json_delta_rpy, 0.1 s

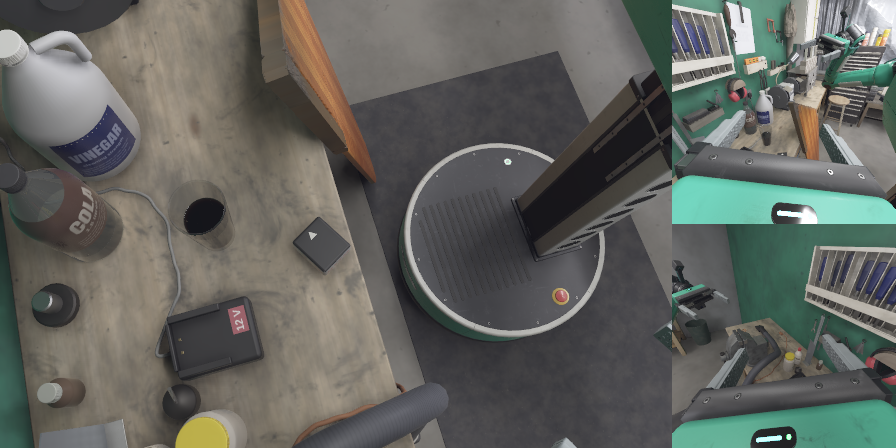R 452 -24 1559, 57 79 -22, 82 -52 25, 110. L 398 335 1495, 43 -89 -16, -90 -40 -17, 110. Camera 582 278 1900, -7 -26 -96, -96 28 0

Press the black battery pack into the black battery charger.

{"right": {"position": {"x": -0.2, "y": -0.5, "z": 1.6}}, "left": {"position": {"x": -0.1, "y": -0.1, "z": 0.7}}}
